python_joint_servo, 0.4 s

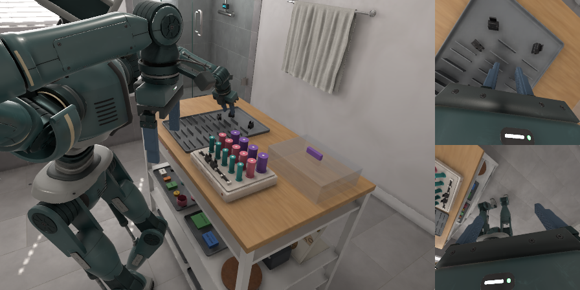R joints 147 52 -115 113 -52 98 -124, 349 -227 379, 0 0 -100, 0 -100 0, 110. L joints 99 90 -114 111 59 -76 91, 385 529 101, 19 38 -90, 89 -46 -1, 34. Torso joints 412. Base. Camera 518 -667 662, -12 84 -53, 98 18 5
right.servo_j([2.559, 0.910, -2.006, 1.967, -0.902, 1.710, -2.169])
right.gripper.move(0.110)
left.servo_j([1.729, 1.572, -1.986, 1.940, 1.022, -1.324, 1.586])
left.gripper.move(0.034)
torso.move(0.412)
base.move(0.000, 0.000, 0.000)

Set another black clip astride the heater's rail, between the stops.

left.servo_j([1.659, 1.576, -1.970, 1.632, 1.087, -1.162, 1.411])
